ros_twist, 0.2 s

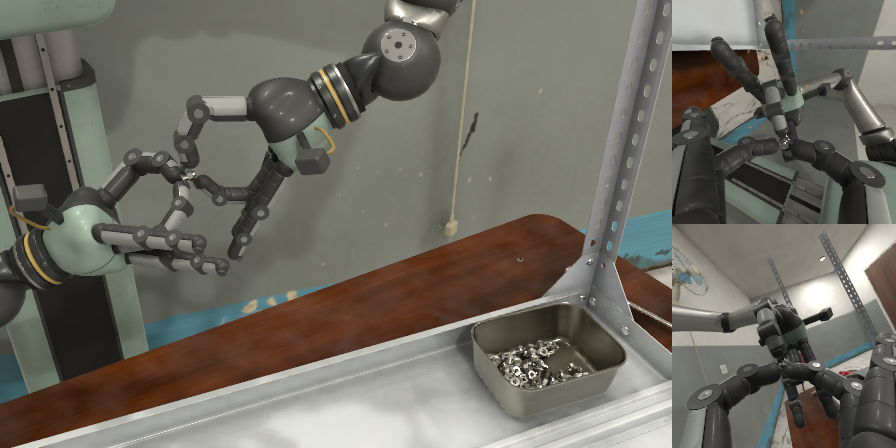R 410 81 985, 27 86 43, 94 -14 -32, 3, tips 0 -12 129, 23 96 135, 0 8 130, -23 96 135. L 411 85 987, -28 -86 -42, -15 -39 91, 11, tips 0 16 129, 23 -88 141, 0 -13 131, -23 -95 135. Camera 990 -105 1313, -72 44 -54, 53 85 0

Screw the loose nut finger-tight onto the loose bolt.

right_twist: {linear: {x: 0.000, y: 0.000, z: 0.000}, angular: {x: 0.00, y: 0.00, z: 0.00}}
right_gripper: {position: 0.000}
right_thumb: {thumb_x: 0.000, thumb_y: 0.000, thumb_z: 0.000}
right_index: {index_x: 0.000, index_y: 0.000, index_z: 0.000}
right_middle: {middle_x: 0.000, middle_y: 0.000, middle_z: 0.000}
right_ring: {ring_x: 0.000, ring_y: 0.000, ring_z: 0.000}
left_twist: {linear: {x: 0.000, y: 0.000, z: 0.000}, angular: {x: 0.00, y: 0.00, z: 0.00}}
left_gripper: {position: 0.014}
left_thumb: {thumb_x: 0.000, thumb_y: 0.000, thumb_z: 0.000}
left_index: {index_x: 0.000, index_y: 0.000, index_z: 0.000}
left_middle: {middle_x: 0.000, middle_y: 0.000, middle_z: 0.000}
left_ring: {ring_x: 0.000, ring_y: -0.011, ring_z: -0.006}
